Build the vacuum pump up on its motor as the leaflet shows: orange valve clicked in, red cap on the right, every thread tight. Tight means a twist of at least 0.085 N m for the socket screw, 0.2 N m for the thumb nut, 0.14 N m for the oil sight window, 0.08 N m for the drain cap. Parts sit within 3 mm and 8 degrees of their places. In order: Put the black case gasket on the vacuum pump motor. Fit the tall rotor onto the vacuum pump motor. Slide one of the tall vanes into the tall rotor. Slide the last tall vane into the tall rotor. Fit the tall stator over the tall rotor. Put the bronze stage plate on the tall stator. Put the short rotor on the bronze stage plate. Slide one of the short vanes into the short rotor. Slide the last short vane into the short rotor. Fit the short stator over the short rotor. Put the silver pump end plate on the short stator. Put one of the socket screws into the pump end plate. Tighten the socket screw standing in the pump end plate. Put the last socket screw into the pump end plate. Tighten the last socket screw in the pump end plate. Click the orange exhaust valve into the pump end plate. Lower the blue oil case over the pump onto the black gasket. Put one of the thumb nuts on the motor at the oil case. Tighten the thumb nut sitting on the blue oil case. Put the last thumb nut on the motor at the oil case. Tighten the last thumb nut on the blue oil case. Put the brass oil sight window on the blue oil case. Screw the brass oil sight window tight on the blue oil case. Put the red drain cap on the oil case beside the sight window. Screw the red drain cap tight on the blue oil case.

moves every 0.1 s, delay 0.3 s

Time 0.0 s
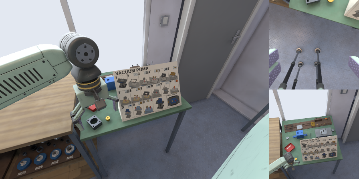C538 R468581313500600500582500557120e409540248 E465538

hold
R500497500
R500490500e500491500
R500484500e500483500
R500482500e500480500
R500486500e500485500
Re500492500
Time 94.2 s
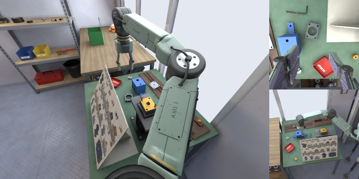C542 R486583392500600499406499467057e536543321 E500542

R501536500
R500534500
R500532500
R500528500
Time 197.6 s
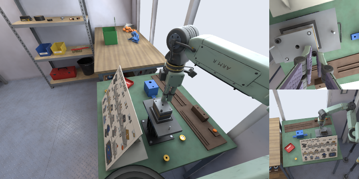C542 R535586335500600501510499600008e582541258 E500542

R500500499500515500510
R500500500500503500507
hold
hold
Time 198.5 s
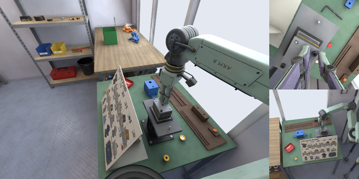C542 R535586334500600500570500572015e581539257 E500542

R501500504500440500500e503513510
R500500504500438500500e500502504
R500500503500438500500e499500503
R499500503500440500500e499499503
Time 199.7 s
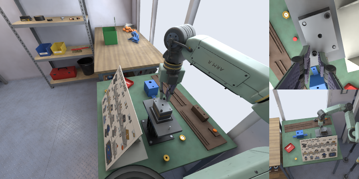C542 R534586337500600500400500493015e584548265 E500542

R498499497500439500500e500500499
R498500497500439500500e499497497
R499500497500439500500e501500497
R501500497500440500500e501501498
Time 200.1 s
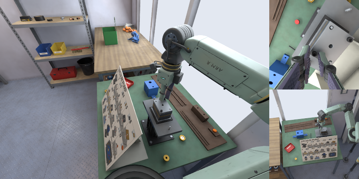C542 R532586336500600500441500419015e584548265 E500542

R501500497500439500500e500498496
R501500497500438500500e501501497
R502500497500439500500e501501497
R503500498499440500500e500498497
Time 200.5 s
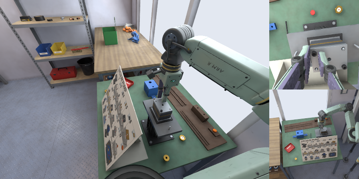C542 R532586335500600500523500403015e584548264 E500542

R503500498499443500485e500498497
R501500499500464500500
hold
R500500500
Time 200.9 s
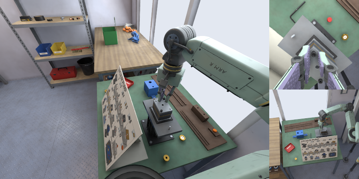C542 R533586334500600500589500455015e584548263 E500542

R500500500500500500500
hold
hold
hold
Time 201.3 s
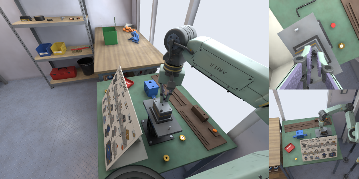C542 R533586333500600500597500476008e584549262 E500542

R500500500500504500500
R499500501500524500500
R498500502500546500500e492475491
R498500502500558500500e492476492
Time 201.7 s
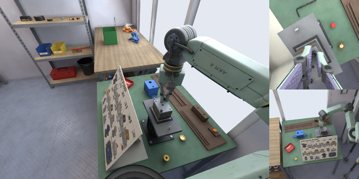C542 R533586333500600500597500476008e584549262 E500542

R498500503500559500500e494485496
R499500503500560500500e498496501
R499500504500560500500e499499503
R500500504500561499500e500500503
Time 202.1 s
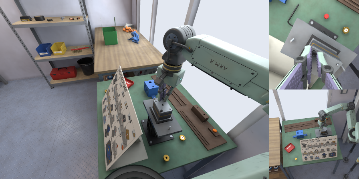C542 R532586334500600500564500423008e582542260 E500542

R501500504500560499500e501503504
R502500504500560500500e499499501
R502500503501560500500e499499500
R503500503501559499500e501503501
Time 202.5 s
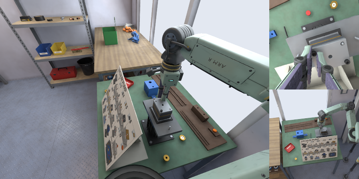C542 R532586335500600500484500401008e581540261 E500542

R503500502500560499500e500499500
R504500502500560500500e500499499
R504500501500559500500e501502499
R504500500500561500500e500500498
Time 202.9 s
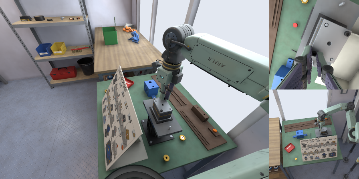C542 R533586336500600500414500448008e581541262 E500542

R504500500500560499500e501500498
R503500499500559499500e501501498
R503500499500560499500e500499497
R503501498500560500500e501501497
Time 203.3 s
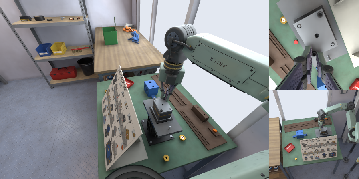C542 R534586337499600500405499531008e581541261 E500542

R502501498500559499500e501500497
R501501497500560499500e501500497
R501501497500559500500e500500497
R500501497500560500500e500499497
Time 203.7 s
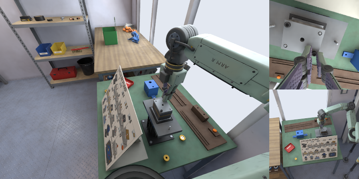C542 R535586336500600500461500592008e582541260 E500542

R499501498500556500500e498495496
R500501499500536500500
R500501500500514500510
R501501500500503500508
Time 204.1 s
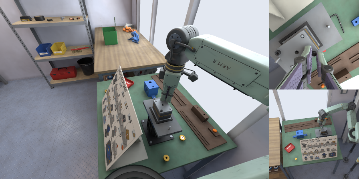C542 R535586334500600500544500590008e582541259 E500542

hold
R500501500
hold
hold
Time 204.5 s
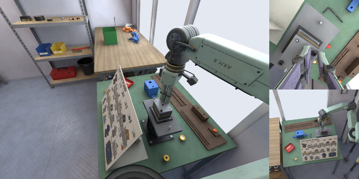C542 R535586334500600500562500578016e581539257 E500542

hold
R500500501500475500500
R501500502500451500500e508525514
R501500503500440499500
R500500503500440499500e504514510
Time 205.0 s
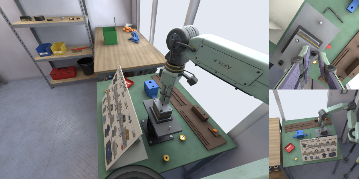C542 R535586334500600500560500580016e581539257 E500542

R499500503500438500500e501507508
R499500503500439500500e499501504
R498501503500440500500e499500503
R497500502500439500500e499500504
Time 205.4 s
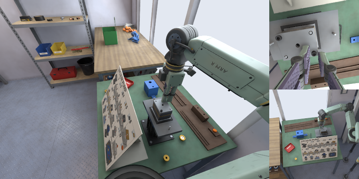C542 R535586335500600500479500598016e584548262 E500542

R497499502500439500500e499498503
R497500501500439500500e500502503
R497500500500439500500e499499501
R497500499500440500500e500501501
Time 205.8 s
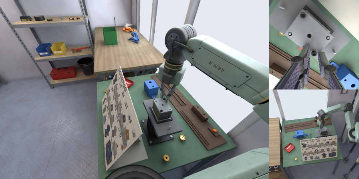C542 R534586336500600500412500547016e584548264 E500542

R497500499500438500500e500500501
R497500499500438500500e500497498
R497500498500440500500e500500500
R498500497500440500500e500499498
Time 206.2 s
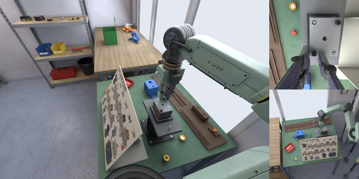C542 R533586336500600500407500463016e584548265 E500542

R499500497500439500500e501501498
R500500497500439500500e501502498
R501499497500438500500e501499496
R501500497500440500500e501500497
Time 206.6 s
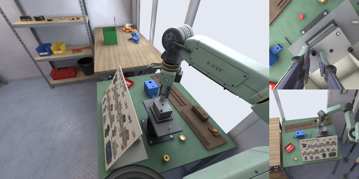C542 R532586336500600500468500405016e583548265 E500542

R501500497500439500500e501501498
R502500497499440500500e500498496
R503500498499440500500e499496496
R503500499500443500484e500499497
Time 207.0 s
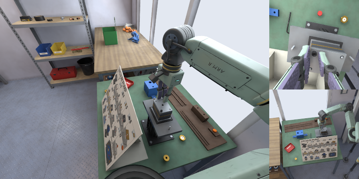C542 R532586334500600500553500415016e584548264 E500542

R502500499500463500500
R501500499500485500500
R500500500
hold
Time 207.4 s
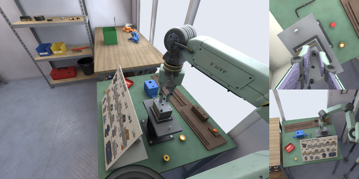C542 R533586334500600500598500480014e584548262 E500542

hold
hold
R500500500
R500500500500504500500
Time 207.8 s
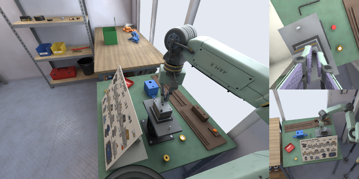C542 R533586333500600500599500486008e584549262 E500542

R499500501500524500500e496485494
R498500501500547500500
R497500502500560500500e492477492
R498500502500561500500e495487497
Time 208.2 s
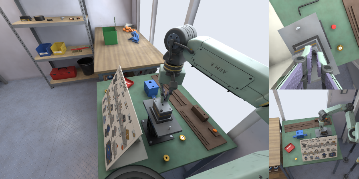C542 R533586333500600500598500481007e584548262 E500542

R498500503500561500500e498497502
R499500503500561500500e500502504
R500500504500562500500e500501503
R500500504500562500500e500501503
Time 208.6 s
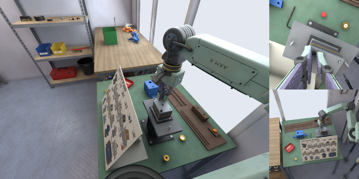C542 R532586334499600500553500415007e581540260 E500542

R501500504500562500500e499499502
R502500503500561499500e499497500
R502500503500560499500e500500501
R503500502500560499500e502504501
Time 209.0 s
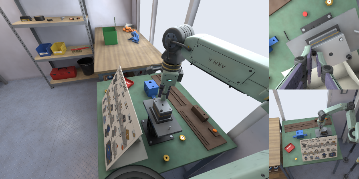C542 R532586336499600500468500405007e581541261 E500542

R503500502500562500500e500499498
R504500501501562500500e500499498
R504501500500561499500e501501498
R504501500500561499500e501501498
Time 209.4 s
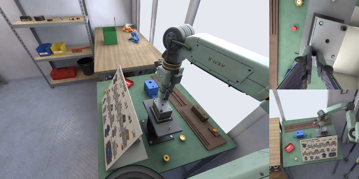C542 R533586336500600500407500463007e581541262 E500542

R503501499500560499500e501503499
R503501498500560500500e500499497
R502501498500560500500e500498496
R502501497500561500500e501502498
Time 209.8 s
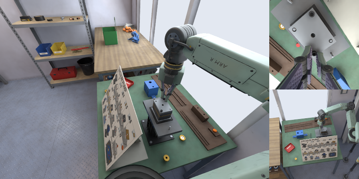C542 R534586336500600500413500549007e582541261 E500542

R501501497500561500500e500499497
R501501497499562500500e500498497
R500501497499561500500e500498498
R499501497499557500500e499498498
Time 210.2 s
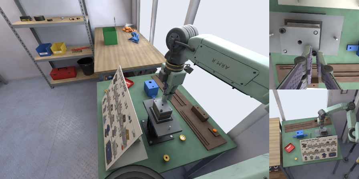C542 R535586335500600500481500598007e582541259 E500542

R499501498500537500500
R500501500500514500510
R500501500500503500508
hold
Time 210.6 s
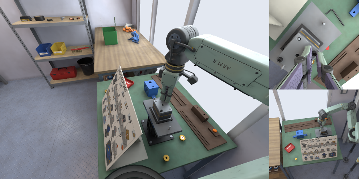C542 R535586334500600500559500581007e582540258 E500542

hold
R500500500
hold
hold
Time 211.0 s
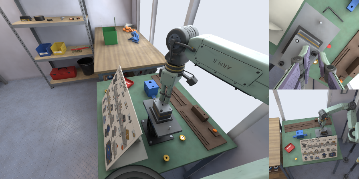C542 R535586334500600500564500577015e581539257 E500542

R501500501500475500500
R501500503500451499500e508525514
R501500504500441499500
R500500504500439500500e503513510
R500500503500438500500e500502504
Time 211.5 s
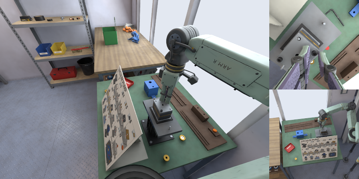C542 R535586334500600500544500590015e582541258 E500542

R499500502500440500500e500501503
R498500503500438500500e499499503
R498500503500439500500e499502506
R497500501500440500500e499499503
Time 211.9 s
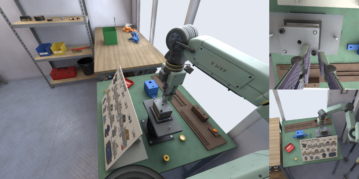C542 R535586336500600500460500592015e584548263 E500542

R497500501500440500500e500501502
R497500500500438500500e499499502
R497500500500439500500e499499501
R497500499500439500500e500501502
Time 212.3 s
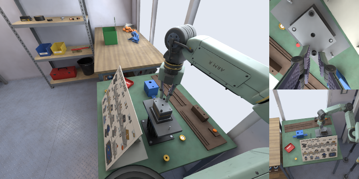C542 R534586337500600500404500528015e584548264 E500542

R497500498500439500500e500500500
R497500498500439500500e501503501
R498500497500440500500e501501499
R499499497500440501500e500497496
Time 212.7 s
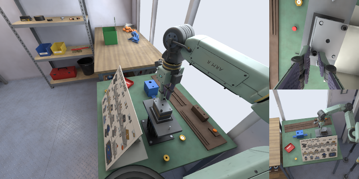C542 R533586336500600500417500445015e583548265 E500542

R500499497500440501500e501501497
R501500497500440500500e501501497
R501500497500440500500e500497496
R501500497500438500500e500498497
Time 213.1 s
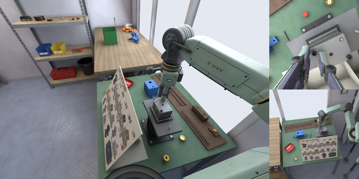C542 R532586335499600500489500401015e584548264 E500542

R501500497500440500500e500499497
R502500498500438500500e501501498
R503500499500443500484e501501498
R502500499500462500500
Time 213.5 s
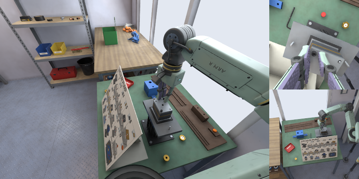C542 R533586334500600500569500427015e584548263 E500542

hold
R500500500
R500500500500500500500
hold
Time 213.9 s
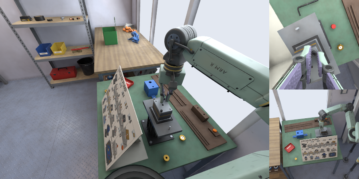C542 R533586333500600500599500484008e584549262 E500542

R500500500500504500500
R499500501500524500500
R498500501500547500500e492475490
R498500502500559500500e492475491
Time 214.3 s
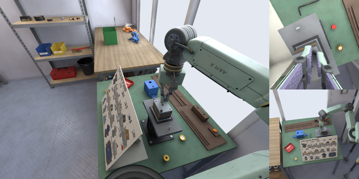C542 R533586333500600500599500484007e584549263 E500542

R498500503500561500500e494485496
R499500503500560500500e498498503
R499500504500562500500e499498502
R500500504500560500500e499498502
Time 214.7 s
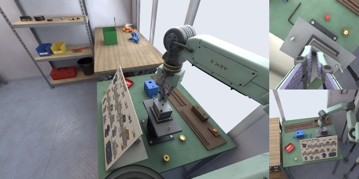C542 R533586334499600500569500428007e582542260 E500542

R501500504500561500500e500501503
R501500504500560499500e501503503
R502500503500561499500e499499501
R503500503500561499500e499498500
